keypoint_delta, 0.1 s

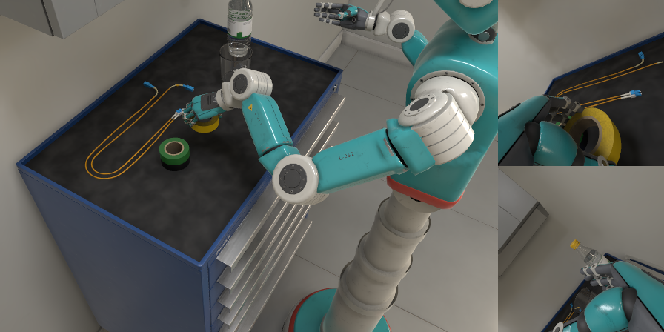R 196 510 905, -91 -17 -36, -40 22 89, 63, tips 10 -8 81, 14 69 82, 3 70 83, -8 70 80, -19 69 68. L -68 644 704, -11 93 35, 99 9 9, 54, tips 10 4 82, 14 -59 83, 2 -62 83, -8 -60 80, -18 -56 73. Camera 726, 3 75 66, 100 -4 0

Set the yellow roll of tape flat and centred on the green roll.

R500500500 L482488480470498503503501487t501471500i499520497m500509499r501504500
